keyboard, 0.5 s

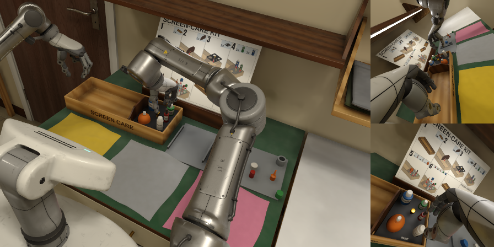R -27 656 850, 0 100 0, 63 0 78, 40, tips 14 23 134, 26 79 135, 7 79 135, -11 44 71. L -348 610 948, 0 100 -1, -99 0 -12, 35, tips 14 -25 134, 25 -76 135, 7 -76 135, -11 -43 71. Base. Camera 800, 6 65 76, 100 -9 0

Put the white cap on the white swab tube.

R> d69 f7 s30 e6 z2
